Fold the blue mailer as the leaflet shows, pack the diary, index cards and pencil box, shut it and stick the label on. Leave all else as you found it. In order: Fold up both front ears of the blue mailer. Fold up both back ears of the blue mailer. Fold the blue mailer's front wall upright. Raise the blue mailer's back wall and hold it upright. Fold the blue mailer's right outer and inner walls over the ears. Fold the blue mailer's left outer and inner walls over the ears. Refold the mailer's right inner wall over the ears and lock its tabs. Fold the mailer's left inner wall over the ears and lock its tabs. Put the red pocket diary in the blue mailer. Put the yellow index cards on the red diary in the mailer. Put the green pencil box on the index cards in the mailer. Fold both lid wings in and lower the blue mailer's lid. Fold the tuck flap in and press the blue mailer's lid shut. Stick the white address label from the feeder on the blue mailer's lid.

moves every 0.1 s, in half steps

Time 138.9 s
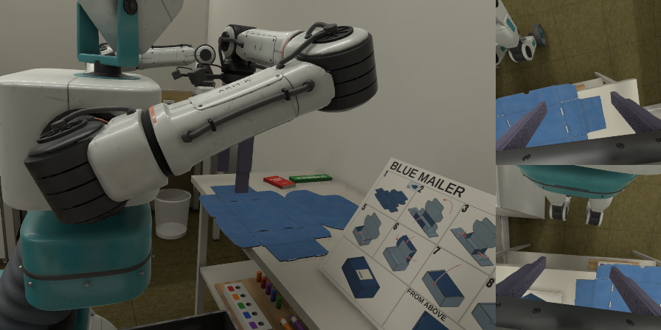C515 R495556435500600500468500595128e526497367 L465563550500600500468500595128e393507532

hold
R500496500 L500496500
R500482500e500482500 L500482500e500482500
R500466500e500464500 L500466500e500464500
R500454500e500456500 L500454500e500456500
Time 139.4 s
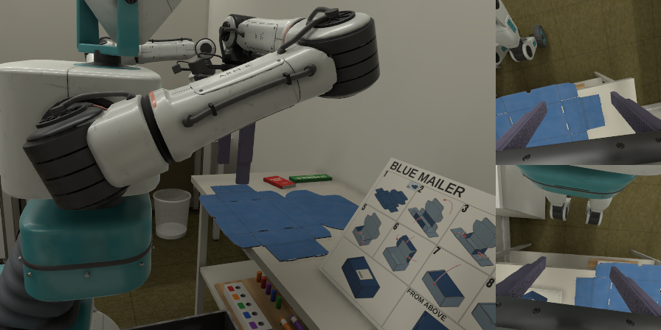C515 R495551435500600500468500595128e526493367 L465557550500600500468500595128e393502532

R500448500e497454500 L500448500e501454498
R500454500e498458499 L500454500e501458498
R500464500e500464500 L500464500e500464500
R500468500e502466501 L500466500e499466502
R500464500e502462501 L500464500e499462502
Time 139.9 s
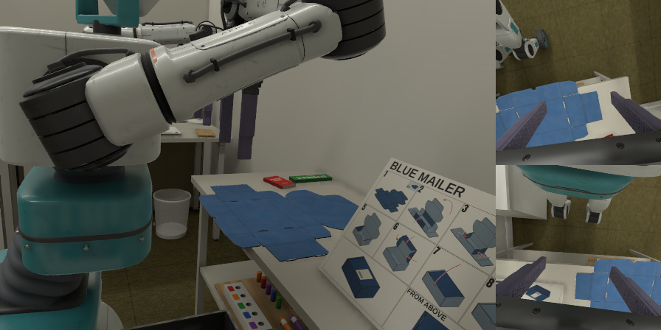C515 R495539435500600500468500595128e526482367 L465545550500600500468500595128e393491532

R500468500e503462500 L500468500e499462502
R500482500e503474500 L500482500e498474499
hold
hold
hold
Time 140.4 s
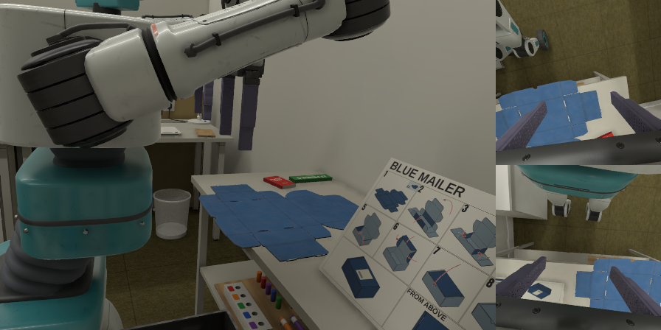C515 R495536435500600500468500595128e526476367 L465542550500600500468500595128e393486532

hold
hold
hold
L501506498498500499500
L502516494496500499500
L503526490494502498500e501528508
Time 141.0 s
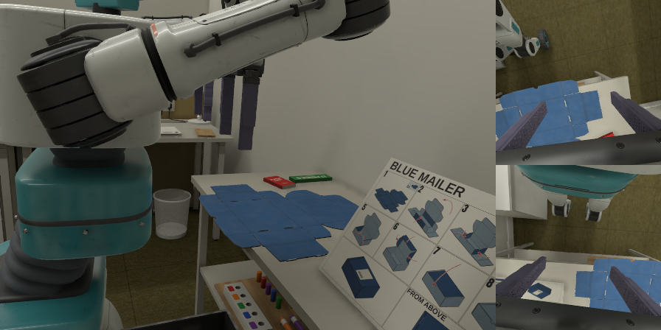C515 R495536435500600500468500595128e526476367 L465544549500600499468501595128e393487532

L505536482492502497500e496540509
L510542475490502497500e502544511
L518548468487506498500e508550513
L526554457487510498500e514560515
L535554447488514496500e523560516
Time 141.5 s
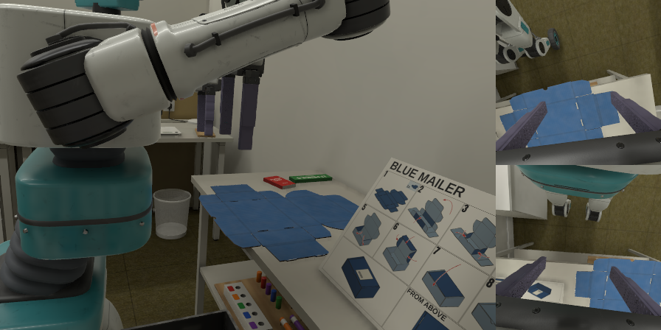C515 R495536435500600500468500595128e526476367 L469556541502599488472512595128e394500535

L545552436488516496500
L552548427491520496500e546556515
Re500500500 L557542420492524497500e555548512
L560532415495528497500e564538511
L564522410498532496500e577530508
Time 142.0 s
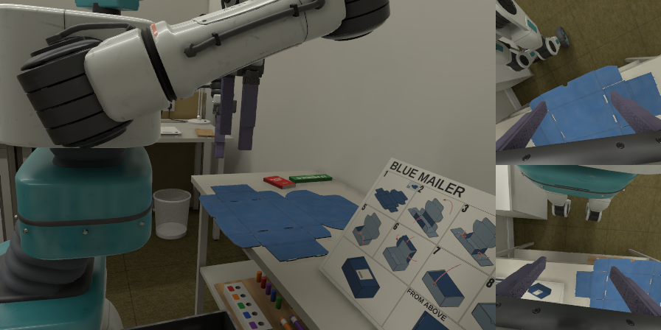C515 R495536435500600500468500595128e526476367 L483568521502598479493521598128e408514539

L557516413502532497500e578522504
L551508418505532496500e576510500
L543504425508532496500e573496498
L537500433511530495500e569484495
L531496446512528496500e567480491
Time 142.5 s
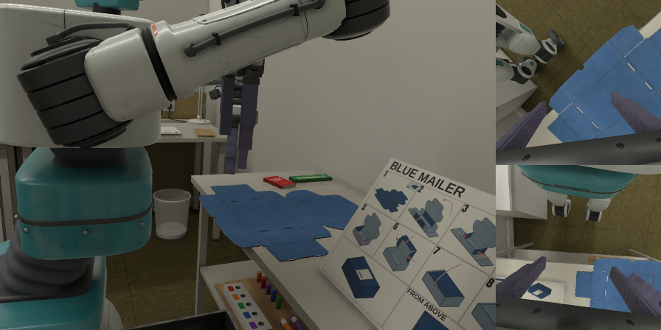C515 R495536435500600500468500595128e526476367 L497571499499599486524514596128e430516539

L524494456515526496500e555478492
L518496464514522498500e545480492
L514496473511516498500e537476492
L510496483510512497500e527478492
L505496489507508497500e515486496
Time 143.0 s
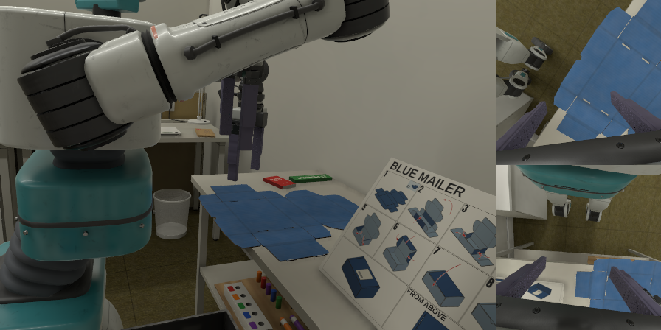C515 R495536435500600500468500595128e526477367 L502570490500600499542501591128e443510536

L503498495503504500500
hold
hold
hold
hold
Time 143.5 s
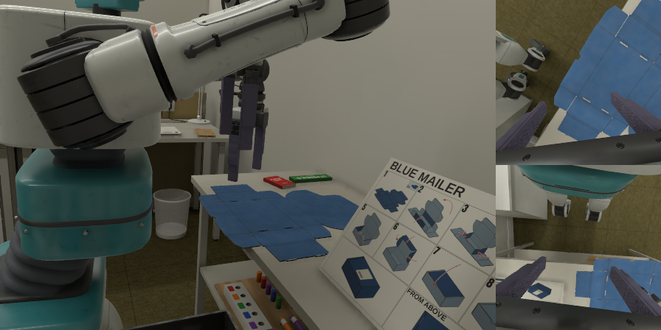C515 R495536435500600500468500595128e526477367 L502569489500600500544500590128e444509536

B496500499
B487500497
B475500494
B464500491
B454501489
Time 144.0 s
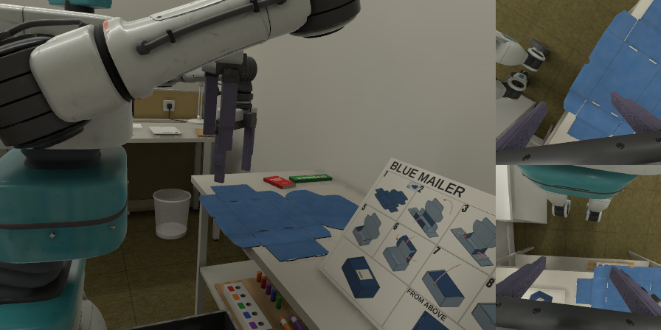C515 R487536430500600500469500595128e516477362 L495569485500600500545500589128e437509532

B447501488
B441501486
B437500485
B436501485
B437501485
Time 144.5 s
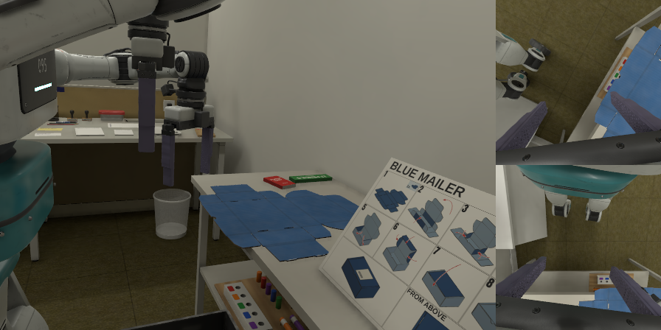C515 R453536416500600500475500597128e483477347 L464569470500600500551500586128e412509522

B440501486
B446501487
B453500488
B462500490
B472500493
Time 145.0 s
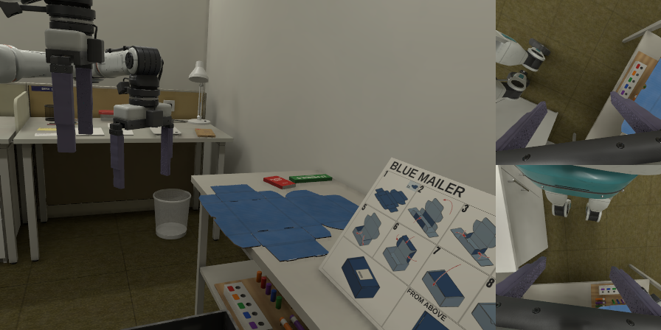C515 R428536407500600500479500598128e453477336 L442569460500600500554500584128e391509514

B483500496
B493500500
B500500506
B501500514
B500500523
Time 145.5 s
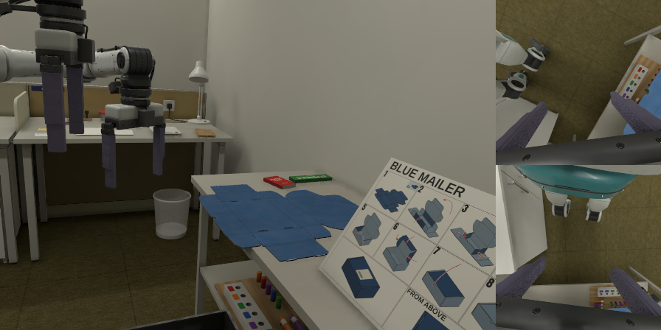C515 R425536408500600500477500597128e449477336 L438569461500600500552500585128e385509513

B500500531
B500500540
B499500548
R499500502 L499500502 B499500555
B500500561
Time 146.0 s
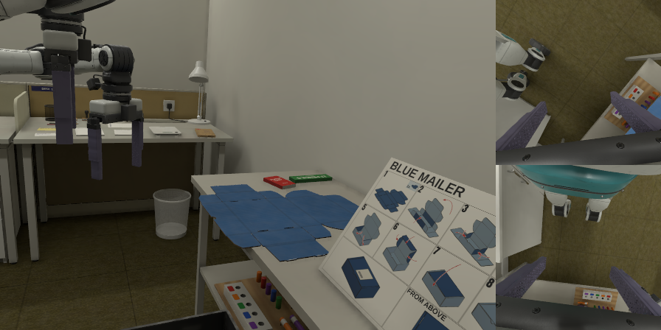C515 R419536420500600500460500592128e455477353 L421569475500600500536500593128e363509517

B500500567
L500500500 B500500571
B500500575
B500500578
B500500579
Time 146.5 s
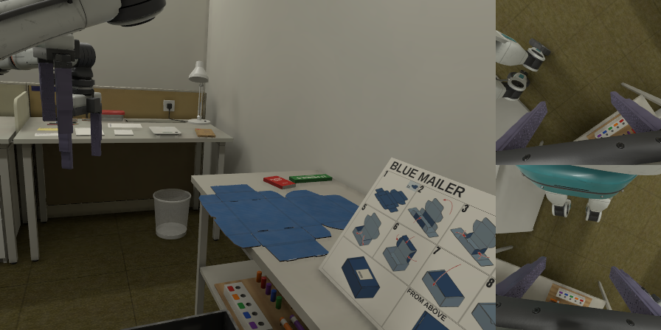C515 R405536437500600500436500576128e459477382 L392569491500600500508500600128e324509514

B500500579
B500500579
B500500578
B500500575
B500500571
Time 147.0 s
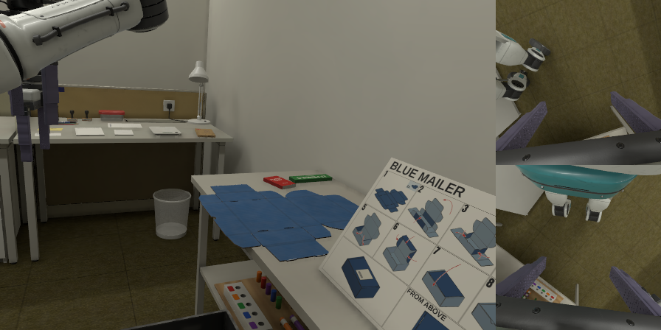C515 R386536450500600500416500554128e453477413 L358569497500600500478500598128e286509499

B500500566
B500500561
B500500554
B500500547
B500500540
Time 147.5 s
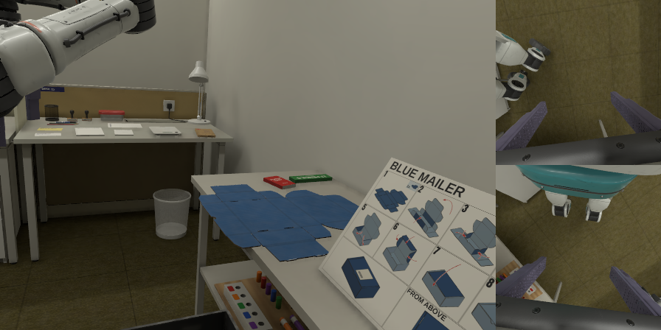C515 R370536455500600500406500535128e444477435 L333569495500600500458500591128e261509481

B500500531
B500500522
B500500514
R503500500 L503500500 B501500505
B505500494
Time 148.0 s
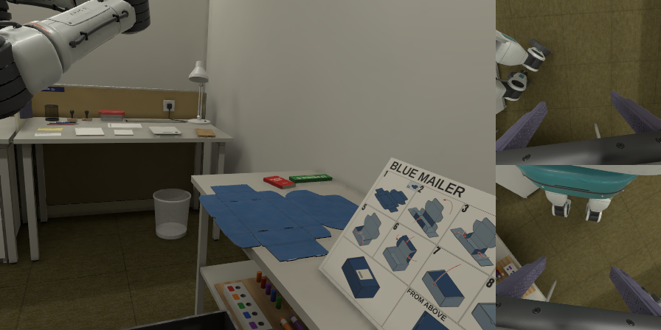C515 R366536456500600500404500529128e439477442 L326569494500600500453500588128e254509474

L502500501 B512500483
B521500472
L502502504 B530499463
L503502502 B537498454
B543498445
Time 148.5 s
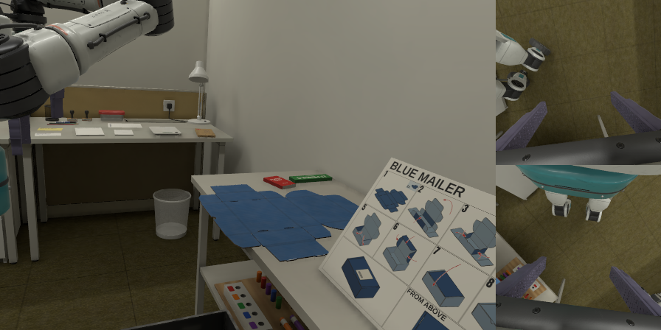C515 R379536466500600500408500540128e451477443 L344569509500600500463500593128e270509497

L503500500500502500500 B548498438
B552497432
R503500500 B556496427
L503500500 B558495424
B559495423
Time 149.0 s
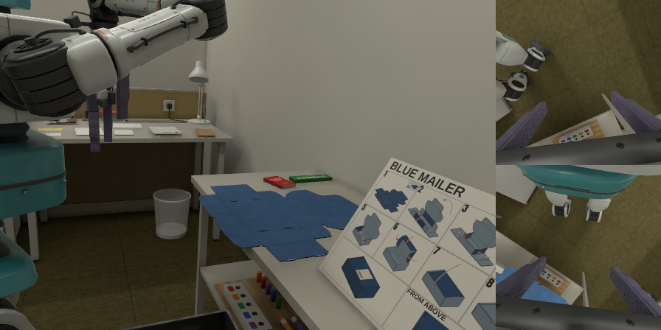C515 R418536485500600500424500565128e476477442 L397569535500600500493500600128e317509542

B559496423
B558496425
B556496428
B553497432
B548497437
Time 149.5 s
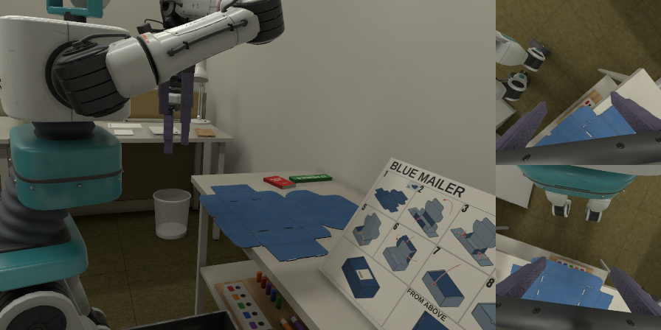C515 R457536491500600500445500584128e502477434 L451569546500600500521500598128e377509574

B542498445
R498500499 B536498454
L497498500 B529499463
B521499472
R497500500 B513500482
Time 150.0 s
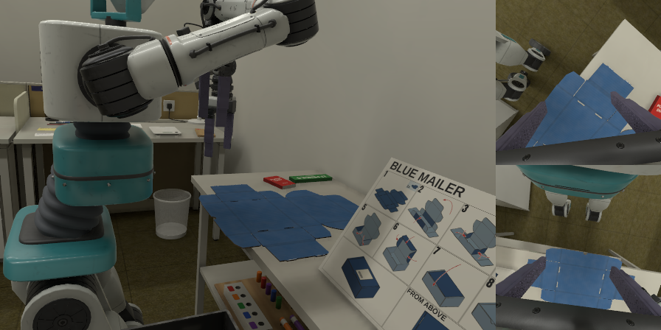C515 R479536490500600500459500591128e516477425 L481569545500600500536500593128e416509585

L496500499
hold
R497498500 L497500500
hold
hold
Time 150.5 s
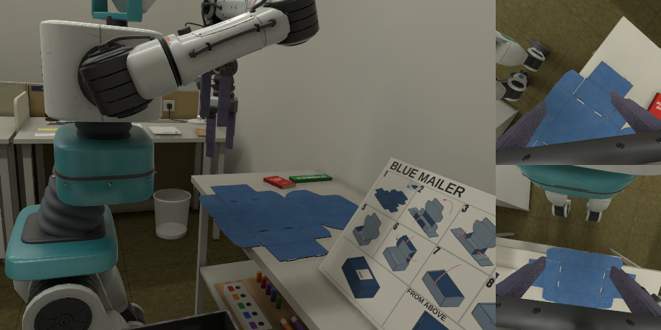C515 R479536490500600500459500591128e516477425 L481569544500600500536500593128e418509585

hold
hold
R513526489500500500460 L494520505500486500460
R526552477500500500460 L487542511500472500460
R534568470500500500460 L485550514500466500460
R539578466500500500460 L488548514500466500500
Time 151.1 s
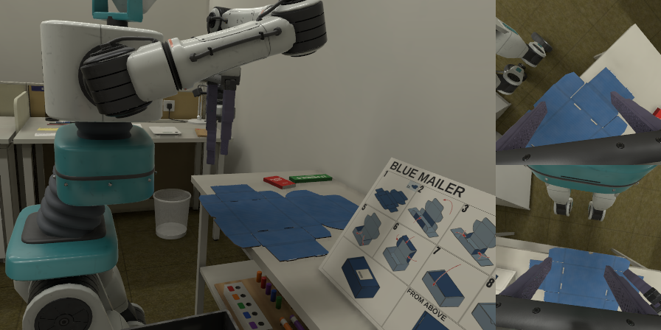C515 R484545485500600500459500591094e520482420 L479577546500600500519500598125e415512586

R540582464500502500460 L488548514500466500460
R541582463500502500460 L486550512500466500460
R541582463500500500460e517542456 L485550514500466500460
R541582463500500500464e513540453 L485548514500466500460
R541584463 L486548512500468500460
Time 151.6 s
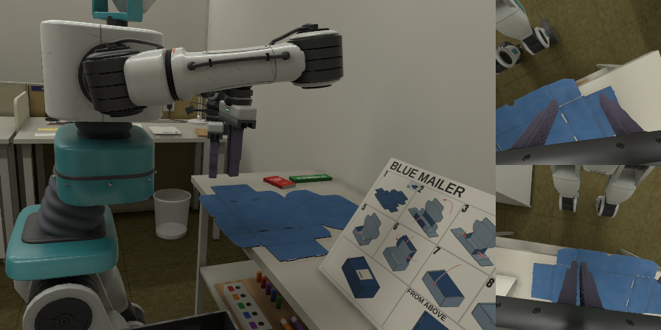C515 R495568475500600500460500591000e526495407 L475590550500600500486500599072e410516587

R541584463 L486548512500468500460
R543582464 L486548512500468500460
R541580466 L486544512500470500460
R539576466 L491526509500482500460
R535570468 L498508503501494498460
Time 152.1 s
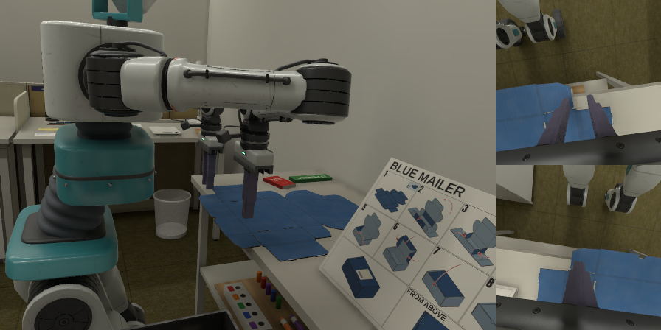C515 R507591465500600500460500592000e528508395 L472602553500600500461500592025e406520587

R528560474 L500500500500498500475
R524548480 L500498500500500500500
R515526489498502499500
R503508495
Re500494503
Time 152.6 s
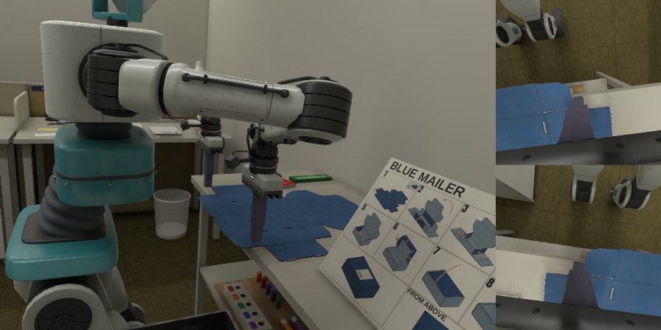C515 R512602461500600500460500592000e527513391 L472602553500600500460500592000e406520587

hold
hold
hold
hold
R500518500 L501518498
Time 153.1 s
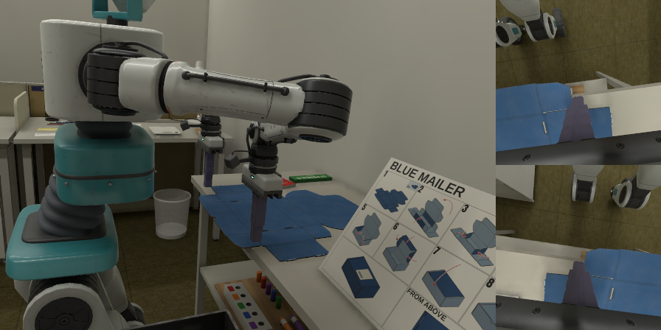C515 R512602461500600500460500592000e527512391 L472602553500600500460500592000e406520587

R500534500 L501534498
R500534500 L500534500
R499524502 L498524499
R497512508 L502512494
R495500511 L505500489
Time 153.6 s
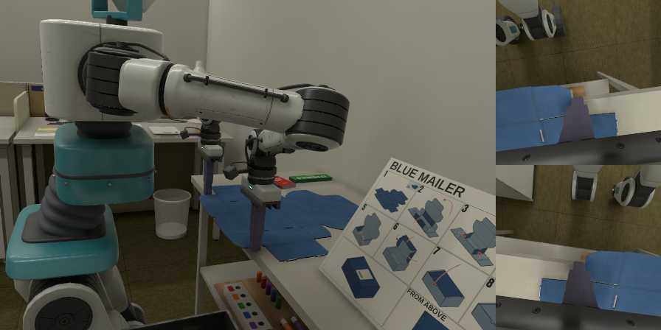C515 R512608462500600499460501592000e527516393 L472609552500600500460500592000e407522586

R495490511 L504488491
R496476509 L505476493
R495466511 L505466489
R492466514 L506464485e509484501
R493468517 L508468481
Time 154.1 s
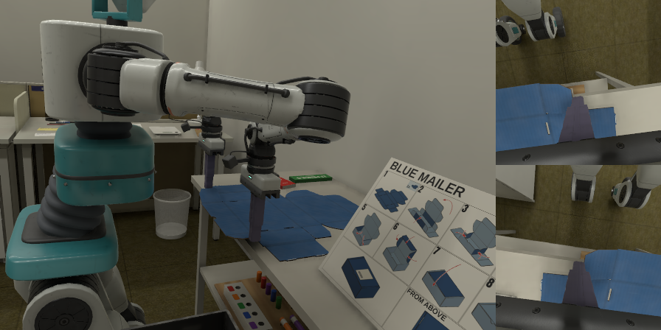C515 R511602463501600498461502592000e527513394 L473602551500600501460499592000e408520586

R493472517 L507474483
R499496502 L500500500
R507526483 L492528519
R507542480e498514479 L492542519
R504540491e499512494 L497538508
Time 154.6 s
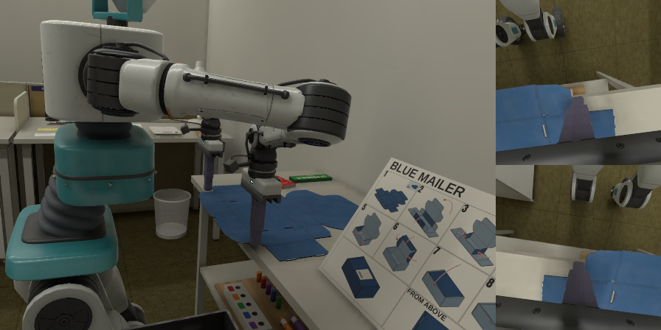C515 R512606461500600499460500592000e527514392 L472606553500600500460500592000e407520586

R499524502 L501524496
R495504511504500501500 L504506491498500499500
R495484514515500506500 L505486489486500495500
R493472517528500512500 L507470483472500488500
R491464523534500514500 L509464477466500486500
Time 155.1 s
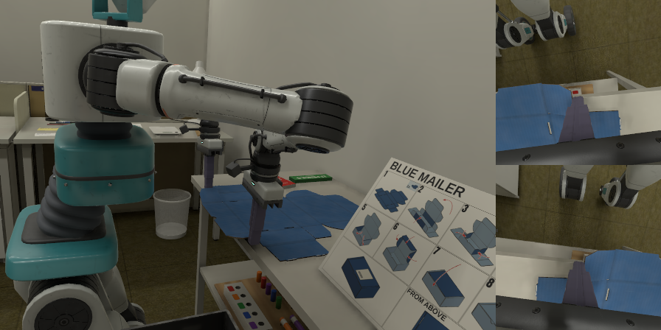C515 R511604463494599513461486591000e526515386 L473604550506599487460514591000e403520587

R486464530534500514500 L511464471464500485500
R485466536534500514500 L514468466464500485500
R481470541534500514500 L516472460466500486500
R483476542528500512500 L519474459474500489500
R480480545520500509500 L522478455481500492500
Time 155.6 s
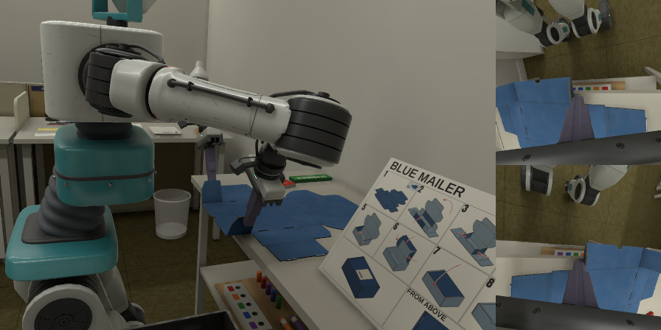C515 R506595473482590540464456582000e523517373 L477595541517590460464544582000e395519587

R479490551 L523490450489500495500
R476502554504500501500 L523502447
R477516553e514510556 L523516447e540510499
R480526549 L521528449
R483536542 L518536457
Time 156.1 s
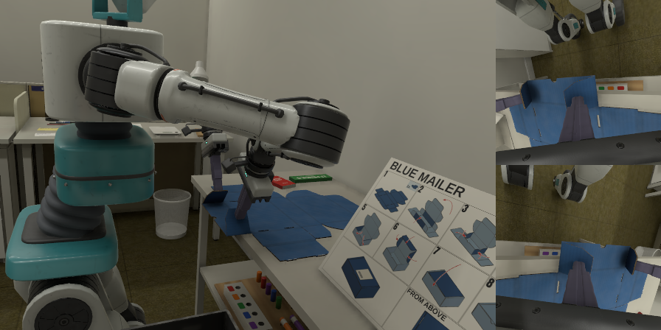C515 R500599488481588543465453581000e526521385 L483599526518588457465547581000e404522586

R487540532 L513540468
R491534520 L508534479
R495524511 L504526488
R497514505 L502514497
L501504498
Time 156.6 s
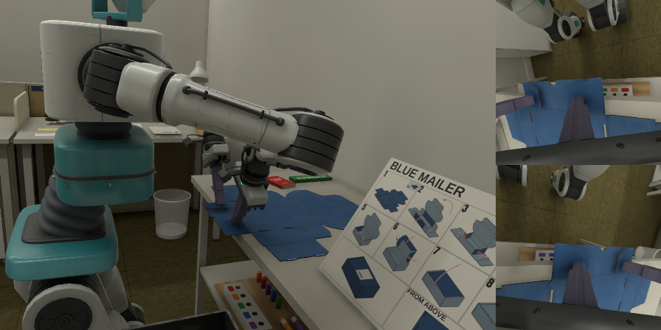C515 R498605491482588543465453581000e526525392 L485605522519588457465547581000e408526585

hold
hold
R503488492 L498486506
R507470483497500500500 L494468515502500501500
R515454469492500497500 L486454534508500503500
R521448453487500494500 L478450548514500505500
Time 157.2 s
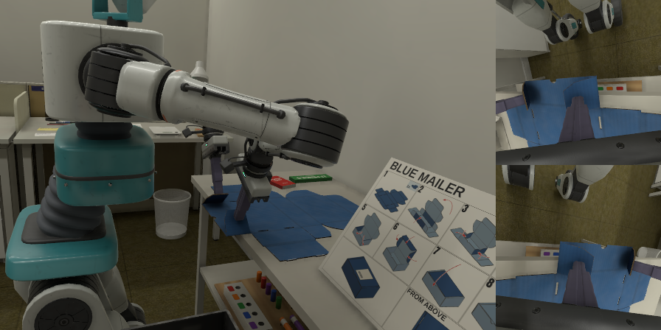C515 R501598486483590540464457583000e526521388 L483598528517590460464543583000e406523586

R527458438477500491500 L473460562523500509500
R535476429469500488500 L474474572530500514500
R554490440472500488500e503462500 L496490583528500512500
R574500457477500491500e503470507 L522498584522500511500
R589504482479500492500 L547504575520500509500
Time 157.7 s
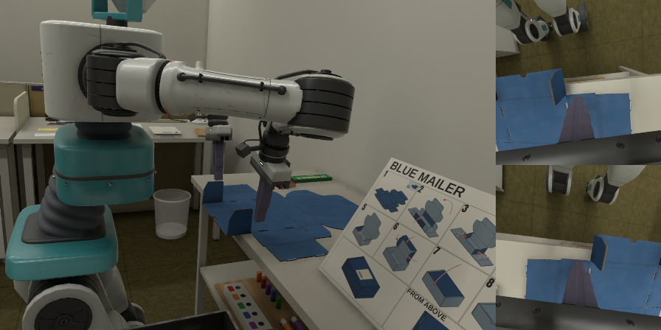C515 R516593472492598518461481590000e527511386 L482593549508598482461519590000e406518587

R594508503477500491500 L566508566520500509500e579498489
R596508514478500489500 L577510561522500511500e590498483
R596508517480500491500 L579508558521500508500e589498477
R594510520486500492500 L580510554517500504500
R590512522493500495500 L579512551509500501500
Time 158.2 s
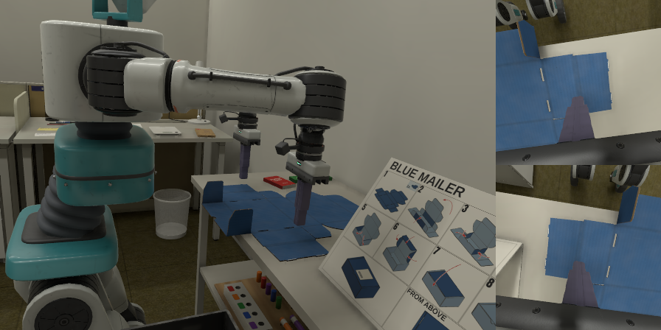C515 R542596476499600500460499592000e528510403 L503596565500600499460501592000e429518582

R583516522 L575516543504500501500
R574520523500500497500 L568520536
R561524521 L556526528
R548526519 L544528521
R526518511 L526518511
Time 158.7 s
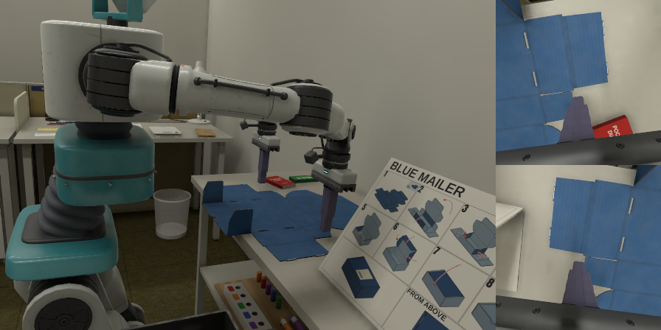C515 R559601481499600499460500592000e526515416 L519602573499600500460500592000e444522573

hold
hold
hold
R502518501 L502520501
R502536501 L503536502
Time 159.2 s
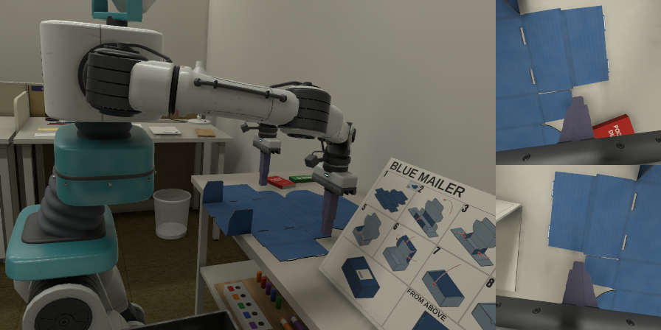C515 R559604481500600500460500592000e526517417 L519604574500600500460500592000e445523572

R500536500 L502534501
R500522503 L501522498
R497510508 L503512492
R495502511 L505502489
R496490509 L504488491e502488501
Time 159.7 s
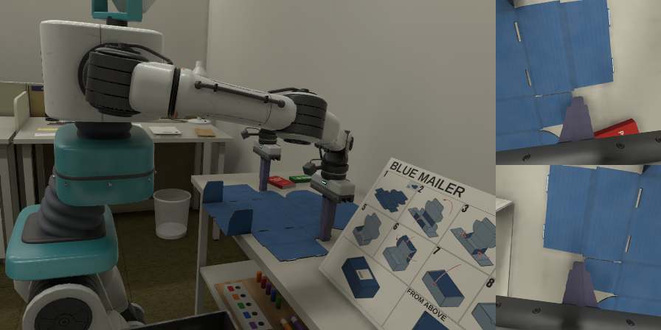C515 R559608482500600499460501592000e525520419 L520608573500600501460499592000e447525570

R496476509 L504476491e499482504
R494466513 L506466487
R492466514 L506464485
R492466519 L508468481
R492474519 L508474481
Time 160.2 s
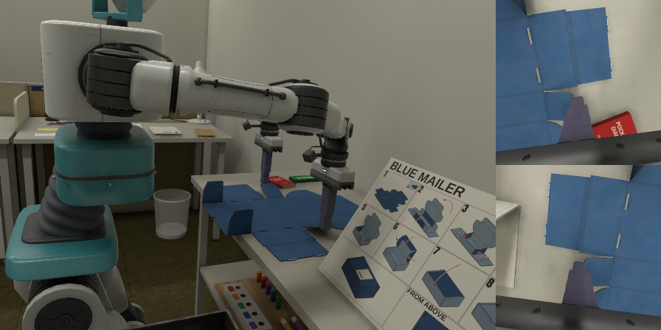C515 R558600484501600499460501592000e525516419 L520600571499600501460499592000e447521571

R499498502 L501498498
R506526485 L493526517
R507542483 L492542519
R504540491 L497540508
R499524502 L502524497
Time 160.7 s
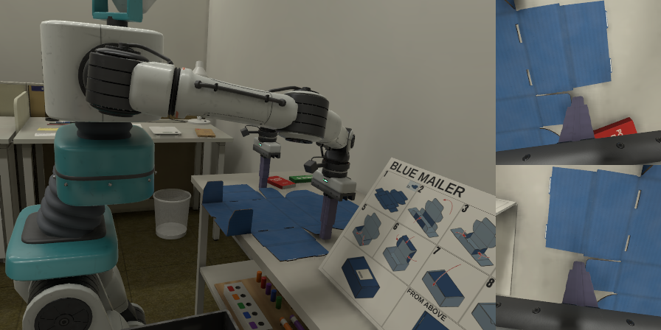C515 R559607482500600500460500592000e525519418 L519608573500600500460500592000e446524571

R496506509502500501500 L507504490497500498500
R494486513515500506500 L505486486485500494500
R492470519528500512500 L505472482474500489500
R488464524534500514500 L510464475466502486500
R485464531536500515500 L512464469464502485500
